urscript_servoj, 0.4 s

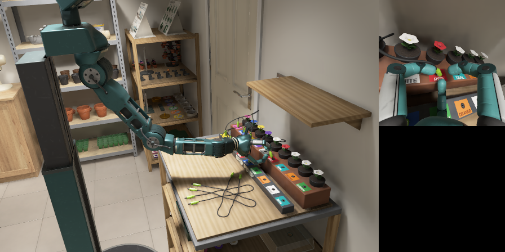R joints 18 28 58 81 -35 19, 740 -161 118, 88 -38 -28, -41 -91 -8, 27, tips 0 -22 136, 19 11 136, -19 11 136. Torso joints 733. Base. Camera 115 -1185 808, 23 87 -43, 96 -28 -5
servoj([0.3139, 0.4861, 1.0043, 1.4052, -0.6183, 0.3361])
rq_move(208)
set_thumb([0.000, -0.022, 0.136])
set_index([0.019, 0.011, 0.136])
set_middle([-0.019, 0.011, 0.136])
set_torso([0.733])
set_base([0.000, 0.000, 0.0000])

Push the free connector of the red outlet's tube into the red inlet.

servoj([0.3643, 0.5230, 0.9677, 1.2577, -0.8144, 0.1863])
rq_move(206)
set_thumb([0.000, -0.022, 0.137])
set_index([0.020, 0.012, 0.136])
set_middle([-0.020, 0.012, 0.136])
